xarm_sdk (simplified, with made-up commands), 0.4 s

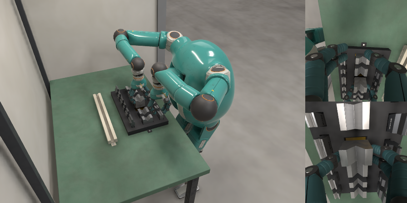R 327 -63 95, 1 0 -100, 100 -1 1, 51, tips 0 -34 145, 12 34 146, -12 34 147. L 298 161 174, -1 1 -100, 100 0 -1, 32, tips 0 25 145, 12 -24 147, -12 -24 147. Base. Camera 649 959 926, -29 -73 -62, -93 37 -1
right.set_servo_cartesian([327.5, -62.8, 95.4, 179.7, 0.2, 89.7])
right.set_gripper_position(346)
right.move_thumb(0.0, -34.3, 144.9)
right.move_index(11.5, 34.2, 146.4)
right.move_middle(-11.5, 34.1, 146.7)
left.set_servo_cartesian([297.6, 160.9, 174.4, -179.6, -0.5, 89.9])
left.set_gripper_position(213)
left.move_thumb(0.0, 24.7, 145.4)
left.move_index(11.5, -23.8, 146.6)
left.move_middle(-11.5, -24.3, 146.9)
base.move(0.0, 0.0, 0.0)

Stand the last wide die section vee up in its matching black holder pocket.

right.set_servo_cartesian([326.9, -63.2, 83.8, 179.5, -0.3, 90.2])
right.set_gripper_position(246)
right.move_thumb(0.0, 0.5, 132.0)
right.move_index(11.5, 6.4, 138.4)
right.move_middle(-11.5, 5.4, 137.8)
left.set_servo_cartesian([297.6, 161.3, 174.3, -179.6, -0.5, 89.9])
left.set_gripper_position(215)
left.move_thumb(0.0, 24.4, 145.4)
left.move_index(11.5, -24.4, 146.5)
left.move_middle(-11.5, -24.4, 146.8)
